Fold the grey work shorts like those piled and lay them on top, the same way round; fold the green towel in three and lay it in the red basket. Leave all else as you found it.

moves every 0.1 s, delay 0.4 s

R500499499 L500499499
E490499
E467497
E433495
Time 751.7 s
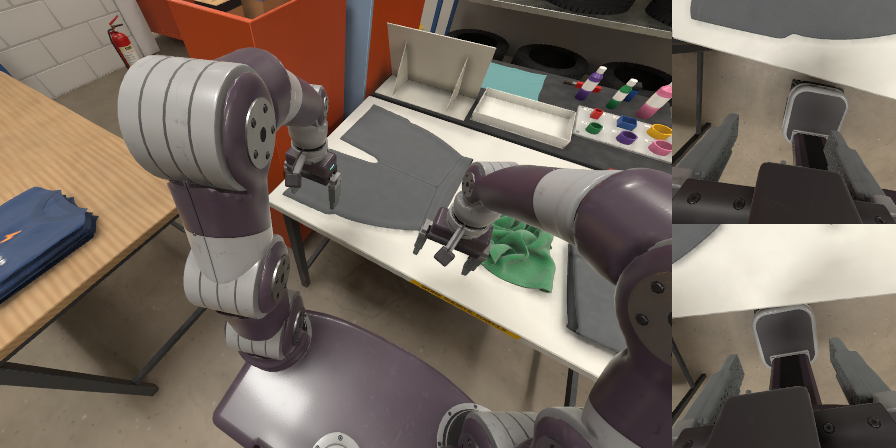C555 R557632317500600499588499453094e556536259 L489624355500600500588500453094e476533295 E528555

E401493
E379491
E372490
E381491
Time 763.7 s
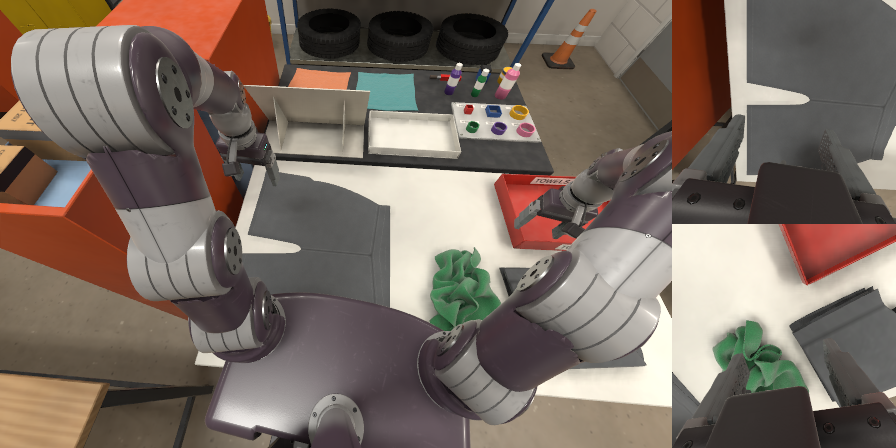C560 R627657335500600502595500469082e589556295 L453634360501600504598500481082e457536302 E512560

R457514520502497500496 L494525526505499499495
R456515521502497501500 L494525527505499499500
R456514522501497501496 L494525527504499500496
R456514522501497500500 L494526527504498500500
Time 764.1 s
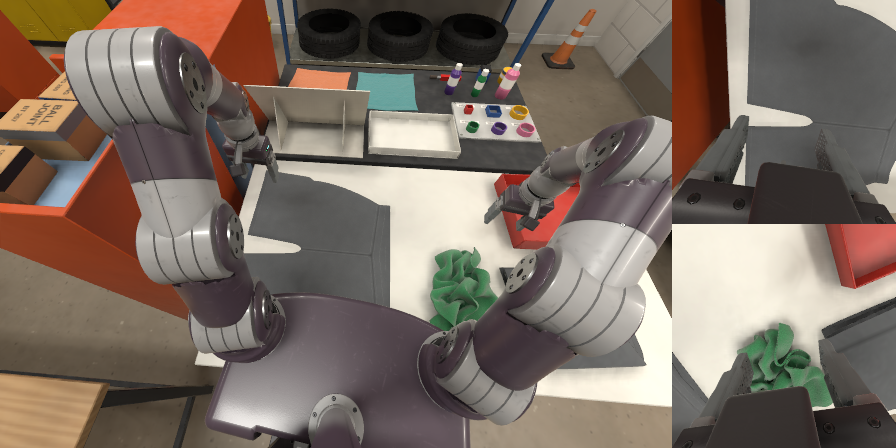C560 R610663343501600503596499473073e581557301 L451645370501600508599500483074e455542314 E512560

R456515521502497500495 L494526528505498500496
R456514522502497501500 L494526527505499499500
R457514521502497501496 L495525526504499499495
R458513521502497501500 L495524526504499500500
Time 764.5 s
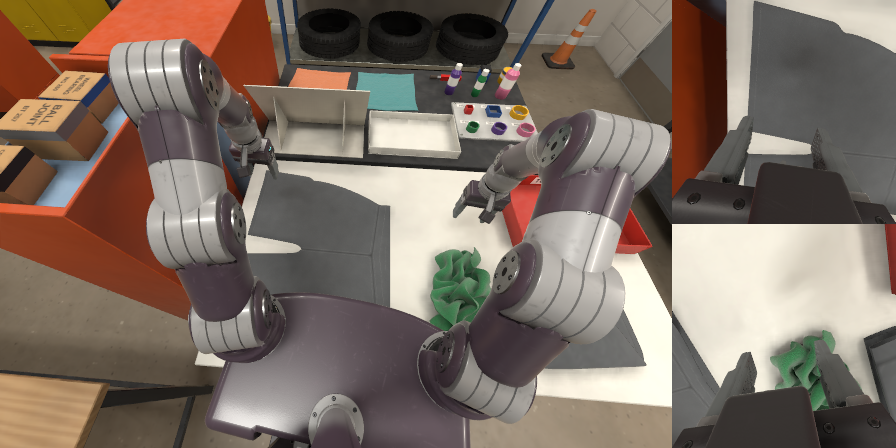C560 R592669353501600504597500478065e572560308 L448656382502599514599500484065e453551325 E512560

R460513520501497500496 L495523526505499500497
R461513520501497500500 L495522525505499500500
R462513519502498501497 L495521524504499500496
R464512518502498501500 L496520523504499500500
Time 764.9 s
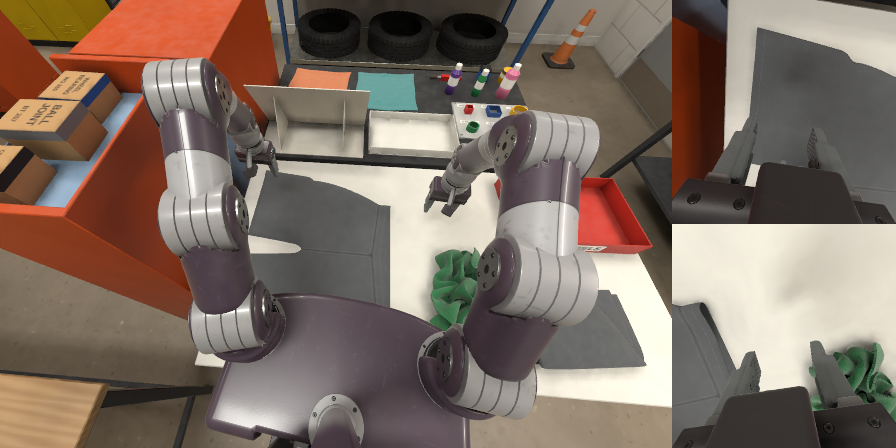C560 R573676362501600506598500482056e563566315 L446668394503598519599500487056e451562335 E512560

R467510516501498500497 L496519521504499499500
R470509515501498500500 L497518519503499499500
R472509514501498501500 L497515517503499500495
R476508512502498501500 L497513515503499500500
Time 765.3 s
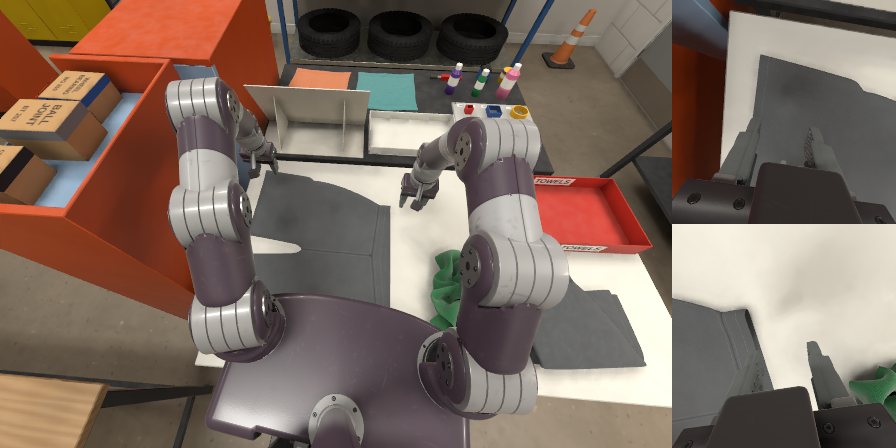C560 R557682370501600507599500485049e553573320 L444678404503597524599500488049e450574341 E512560

R480506509 L498511513503499500500
R489503505501499500500 L499505507
R496500501500499500497
hold
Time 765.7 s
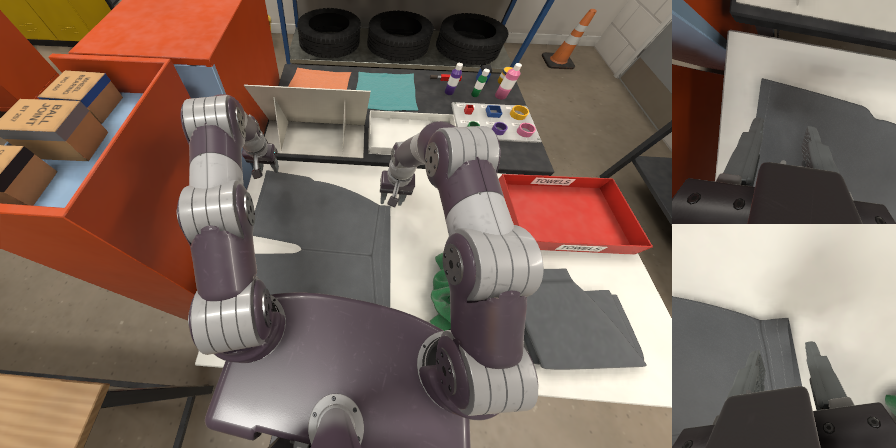C560 R544686377501600508599499488046e546580323 L442686412503596527599500489044e448584346 E512560

R501499499 L501499498
R501499499501500501497
R501499499500500500497
R501499499500500500500
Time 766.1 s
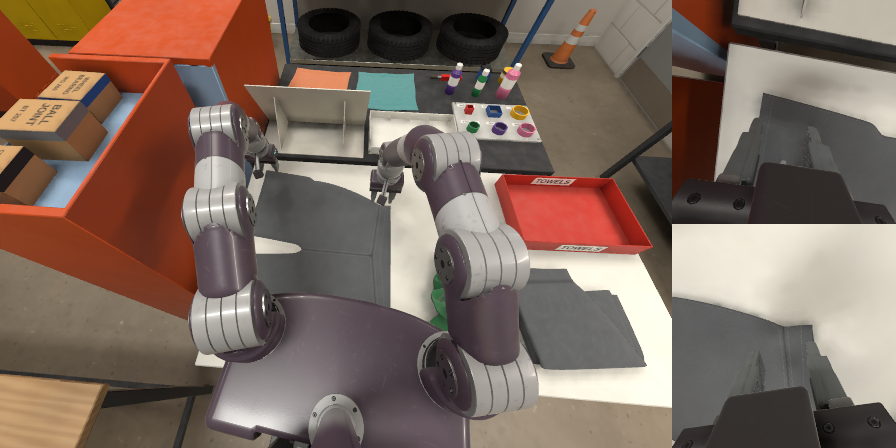C560 R540688379502600508599499490046e544582324 L442689415503596529600500490044e448586346 E512560

hold
hold
hold
hold
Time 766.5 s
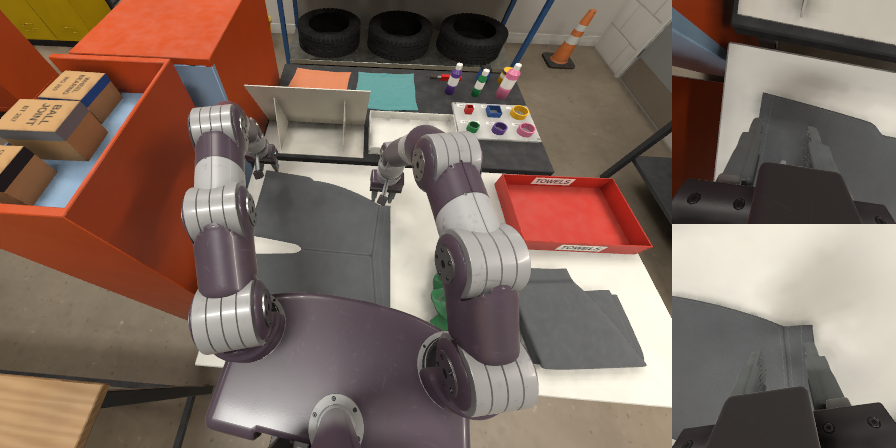C560 R540688379501600508599499490043e544582324 L442689415503596529600500490044e448586346 E512560

R502499499 L501498498
L501497498
R502499498
hold
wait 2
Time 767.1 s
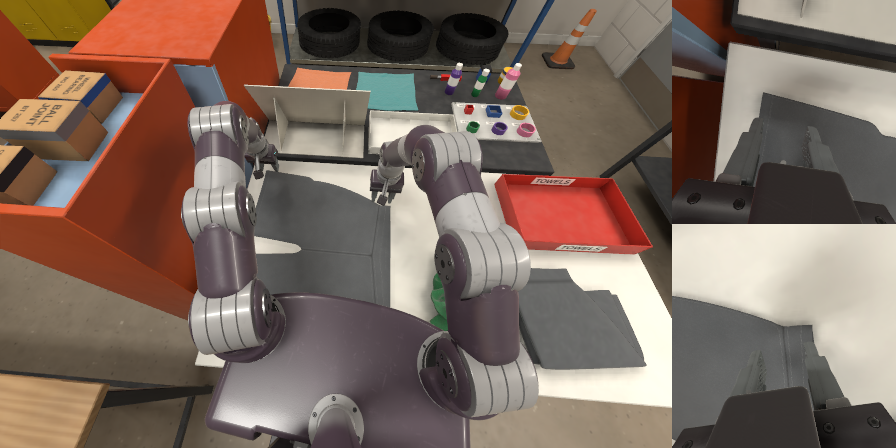C560 R540688379501600509600500490043e545582324 L442689415503596529600500490044e448586346 E512560

R500504499 L502502502
R501508500 L502506506
R501511500 L502509509
R501513500 L503510509500501500500
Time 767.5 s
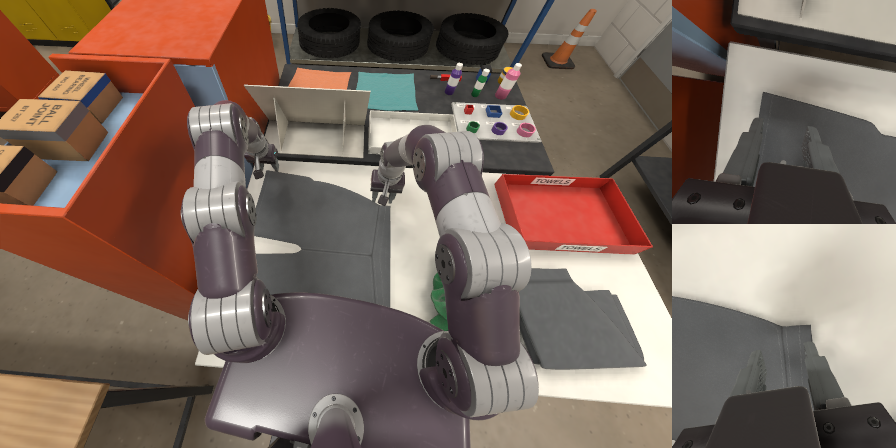C560 R540688379501600509599500490043e545582324 L442688415503596529600500490044e448586346 E512560

R501514500500501500500 L503511509
R501515500 L502513508
R501515500 L502514507
R501516499 L502514505
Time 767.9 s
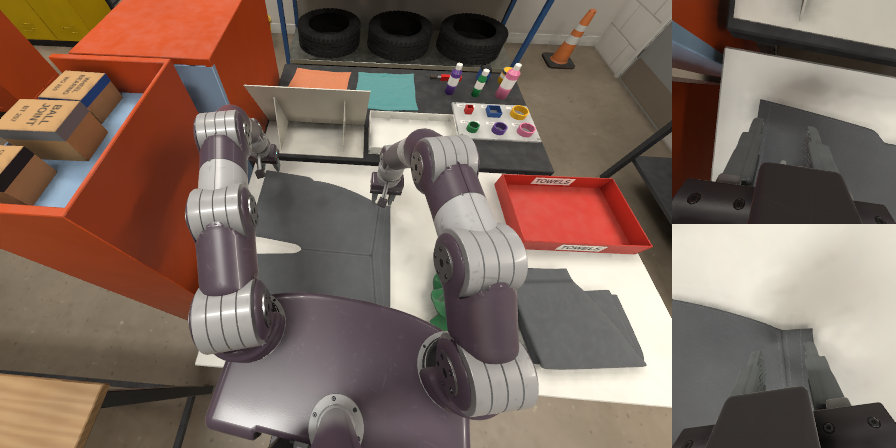C560 R540693380501600509599500490043e545586325 L443692419503596529599500490044e449592348 E512560

R501515499 L502514503
R500514499 L501513501501501501500
R500511499 L501511500
R500508499 L501508499
